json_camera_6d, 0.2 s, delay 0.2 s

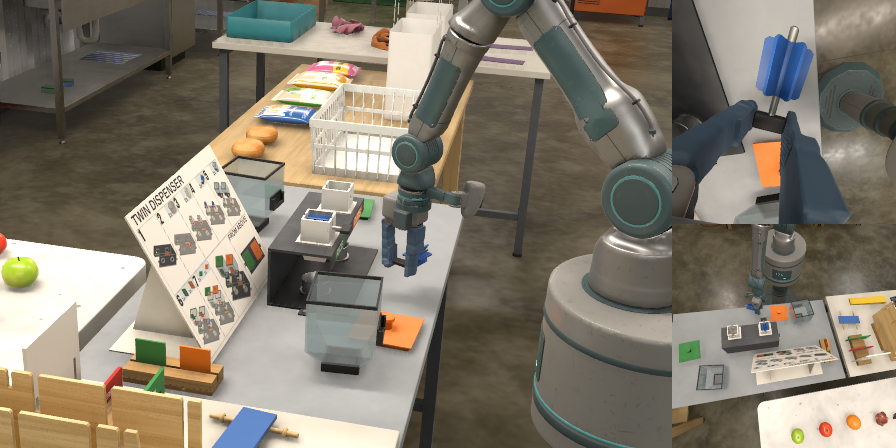R 144 88 1922, -4 92 39, 78 27 -56, 34. Base. Camera 888, 4 -92 -38
{"arm": {"position": [0.144, 0.088, 1.922], "rotation": [0.622, -0.284, 0.730, 0.782, 0.274, -0.560], "gripper": 0.034}, "base": [0.000, 0.000, 0.000]}

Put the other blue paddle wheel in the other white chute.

{"arm": {"position": [0.133, 0.033, 1.934], "rotation": [0.996, 0.003, 0.090, 0.082, 0.387, -0.919], "gripper": 0.000}, "base": [0.000, 0.000, 0.000]}
